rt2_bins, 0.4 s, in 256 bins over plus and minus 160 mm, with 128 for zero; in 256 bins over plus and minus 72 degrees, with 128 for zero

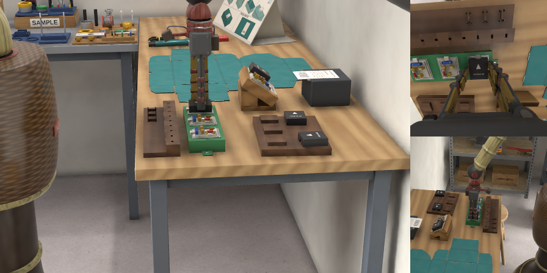R 553 99 64, 0 0 -100, -7 100 0, 49. Base. Camera 569 -1565 603, 0 93 -36, 100 0 -1

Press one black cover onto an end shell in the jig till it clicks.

0 128 128 128 128 128 128 131 128 128 128
